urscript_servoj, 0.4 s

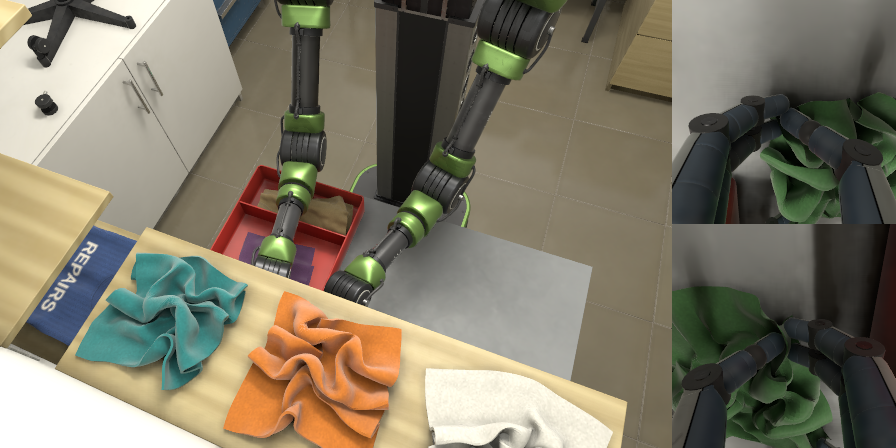R joints -13 32 70 -13 -53 -163, 747 -90 31, 17 0 -99, -99 1 -17, 0, tips 0 -8 143, 12 8 145, -12 8 145. L joints -15 29 75 -14 -56 -162, 722 73 31, 15 0 -99, 99 0 15, 0, tips 0 6 143, 12 -5 145, -12 -7 145. Torso joints 569. Base. Camera 931 255 1183, -42 -25 -88, -38 92 -8
servoj([-0.2314, 0.5503, 1.2163, -0.2319, -0.9214, -2.8375]) # right
rq_move(255) # right
set_thumb([0.000, -0.008, 0.143]) # right
set_index([0.012, 0.008, 0.145]) # right
set_middle([-0.012, 0.008, 0.145]) # right
servoj([-0.2701, 0.5009, 1.3049, -0.2482, -0.9854, -2.8211]) # left
rq_move(255) # left
set_thumb([0.000, 0.006, 0.143]) # left
set_index([0.012, -0.005, 0.145]) # left
set_middle([-0.012, -0.007, 0.145]) # left
set_torso([0.569])
set_base([0.000, 0.000, 0.0000])

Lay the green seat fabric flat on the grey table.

servoj([-0.2357, 0.5520, 1.2165, -0.2368, -0.9247, -2.8334]) # right
set_thumb([0.000, -0.005, 0.142]) # right
set_index([0.012, 0.005, 0.144]) # right
set_middle([-0.012, 0.006, 0.144]) # right
servoj([-0.2661, 0.5000, 1.3063, -0.2435, -0.9850, -2.8253]) # left
set_thumb([0.000, 0.004, 0.142]) # left
set_index([0.012, -0.003, 0.144]) # left
set_middle([-0.012, -0.003, 0.144]) # left
set_base([0.000, 0.009, 0.0004])
